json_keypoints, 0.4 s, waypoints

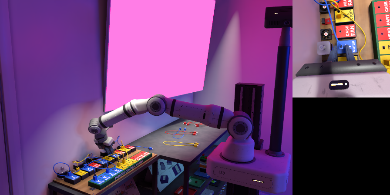R 148 -710 57, -54 0 -84, 1 100 0, 25. Base. Camera 1327 251 654, -84 -51 -18, -52 86 0
{"arm": {"points": [212.0, -710.3, 158.2, 147.4, -732.2, 57.0, 148.0, -687.4, 56.8]}, "base": [0.0, 0.0, 0.000]}

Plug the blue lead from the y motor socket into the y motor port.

{"arm": {"points": [229.5, -702.8, 179.3, 161.0, -726.6, 81.1, 159.3, -681.8, 81.7]}}
